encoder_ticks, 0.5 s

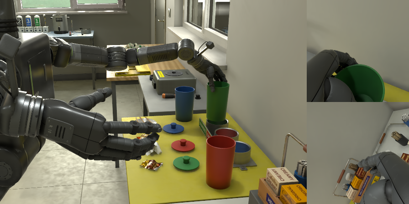R joints 1 54 56 115 -94 78 -90, 385 -468 460, 64 76 -8, 70 -63 -34, 96, tips 15 -12 123, 21 106 124, 4 106 125, -13 107 122, -28 104 102. L joints 69 44 -53 61 44 -61 76, 696 417 226, 38 -32 -87, -61 -79 3, 92, tips 15 11 123, 21 -95 125, 4 -96 125, -13 -94 122, -27 -88 110. Torso joints 343. Base. Camera 433 -979 662, -2 94 -34, 100 1 0
2062,2659,2689,3356,975,2938,1026,96,15,-12,123,21,106,124,4,106,125,-13,107,122,-28,104,102,2836,2545,1444,2738,2544,1357,2917,92,15,11,123,21,-95,125,4,-96,125,-13,-94,122,-27,-88,110,343,0,0,2048

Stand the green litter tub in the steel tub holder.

2063,2660,2689,3355,975,2938,1026,96,15,-12,123,21,106,124,4,106,125,-13,107,122,-28,104,102,2830,2519,1428,2635,2552,1434,2885,76,15,-9,127,21,-83,126,4,-88,125,-12,-92,122,-27,-88,110,342,0,0,2048
